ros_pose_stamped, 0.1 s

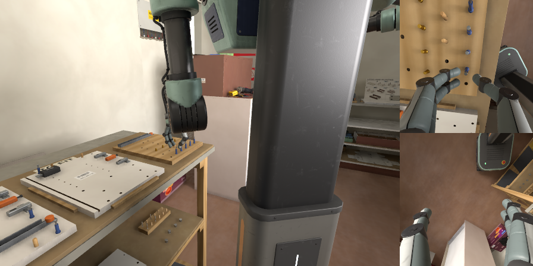R 351 -381 279, 0 0 -100, 0 100 0, 126, tips 0 -75 146, 12 74 147, -12 74 147. L 389 221 77, 11 3 -99, -60 -79 -9, 22, tips 0 20 146, 12 -19 147, -12 -19 147. Base. Camera -498 266 393, 94 -16 -29, -17 -99 0
right_pose: {position: {x: 0.3509, y: -0.3814, z: 0.2793}, orientation: {x: 0.000, y: -1.000, z: -0.001, w: 0.001}}
right_gripper: {position: 0.1261}
right_thumb: {thumb_x: 0.0000, thumb_y: -0.0749, thumb_z: 0.1456}
right_index: {index_x: 0.0115, index_y: 0.0736, index_z: 0.1467}
right_middle: {middle_x: -0.0115, middle_y: 0.0736, middle_z: 0.1467}
left_pose: {position: {x: 0.3888, y: 0.2209, z: 0.0766}, orientation: {x: -0.945, y: 0.322, z: -0.047, w: 0.030}}
left_gripper: {position: 0.0220}
left_thumb: {thumb_x: 0.0000, thumb_y: 0.0200, thumb_z: 0.1456}
left_index: {index_x: 0.0115, index_y: -0.0190, index_z: 0.1472}
left_middle: {middle_x: -0.0115, middle_y: -0.0193, middle_z: 0.1466}
base: {forward: 0.0000, left: 0.0000, turn_left: 0.000}

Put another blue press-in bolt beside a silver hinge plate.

right_pose: {position: {x: 0.3508, y: -0.3809, z: 0.2795}, orientation: {x: 0.000, y: -1.000, z: -0.001, w: 0.001}}
left_pose: {position: {x: 0.3881, y: 0.2224, z: 0.0561}, orientation: {x: -0.945, y: 0.321, z: -0.048, w: 0.030}}
left_gripper: {position: 0.0134}
left_thumb: {thumb_x: 0.0000, thumb_y: 0.0151, thumb_z: 0.1455}
left_index: {index_x: 0.0115, index_y: -0.0130, index_z: 0.1461}
left_middle: {middle_x: -0.0115, middle_y: -0.0143, middle_z: 0.1466}
